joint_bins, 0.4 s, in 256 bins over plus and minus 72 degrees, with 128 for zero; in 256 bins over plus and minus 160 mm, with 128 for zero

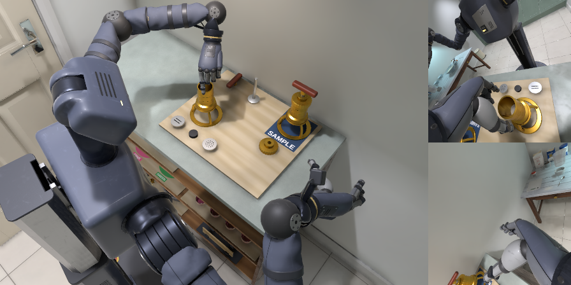R joints 12 71 29 142 -119 85 -50, 456 -331 352, 75 56 -36, 51 -83 -22, 96, tips 15 -12 123, 21 106 124, 4 106 125, -13 107 122, -28 104 102. L joints 100 46 -94 80 133 -100 -95, 491 228 189, -1 1 -100, 70 71 0, 53, tips 15 0 125, 15 -94 127, 6 -44 74, -10 -40 66, -21 -39 60. Torso joints 669. Base. Camera -1 -492 1030, 35 47 -81, 80 -59 0

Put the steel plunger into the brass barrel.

127 127 128 128 127 128 128 255 128 128 128 128 128 128 128 128 128 128 128 128 128 128 128 131 123 123 117 132 131 148 79 127 117 128 128 137 128 128 128 128 128 128 128 128 128 128 129 128 128 128
